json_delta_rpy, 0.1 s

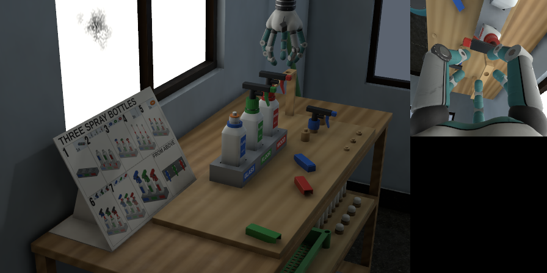R 650 -170 304, 0 2 -100, 82 -57 -1, 58, tips 0 -37 146, 36 -11 146, 22 30 147, -22 30 147, -35 -12 147. Base. Camera -51 1645 882, 43 -81 -40, -88 -47 1

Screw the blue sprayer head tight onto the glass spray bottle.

{"arm": {"position": {"x": -4.4, "y": -14.4, "z": -6.9}, "rotation": {"roll": 0.4, "pitch": -0.3, "yaw": 10.0}, "grip": 0.37}}
